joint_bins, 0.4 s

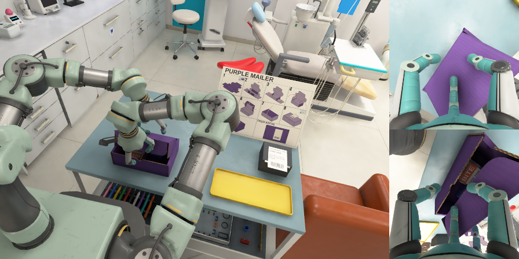R joints 117 17 -105 119 -111 89 -104, 430 -32 117, 24 -1 -97, 97 -5 24, 59, tips 0 -38 146, 32 18 147, -32 19 146. L joints 116 8 -112 84 -86 68 -66, 550 -68 142, 18 -26 -95, -47 -87 15, 58, tips 0 38 147, 33 -19 147, -30 -19 146. Torso joints 323. Base. Camera -115 -286 809, 72 7 -69, 18 -98 9

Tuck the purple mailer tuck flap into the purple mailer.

125 127 128 136 123 127 139 109 128 128 128 128 129 128 128 128 128 127 131 127 140 124 121 140 116 128 128 128 128 128 128 127 128 128 128 128 128 128
